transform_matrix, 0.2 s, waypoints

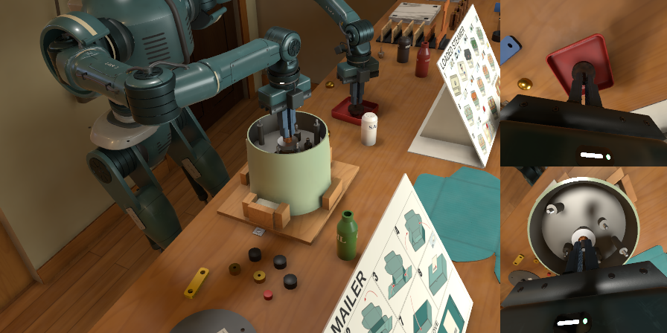R 445 -34 174, 0 1 -100, 41 91 1, 7. L 464 377 42, 0 0 -100, 69 72 0, 7. Base. Camera 882 -836 761, -45 66 -60, 86 50 -10
right matrix: -0.910 0.414 -0.001 0.445 0.414 0.910 0.006 -0.034 0.004 0.005 -1.000 0.174; gripper: 0.007
left matrix: -0.722 0.692 -0.005 0.464 0.692 0.722 0.004 0.377 0.006 -0.001 -1.000 0.042; gripper: 0.007
base: 0.000 0.000 0.000

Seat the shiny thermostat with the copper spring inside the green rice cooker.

right matrix: -0.910 0.414 -0.001 0.445 0.414 0.910 0.006 -0.034 0.004 0.004 -1.000 0.172; gripper: 0.000
left matrix: -0.722 0.692 -0.007 0.464 0.692 0.722 0.004 0.377 0.008 -0.002 -1.000 0.040; gripper: 0.000
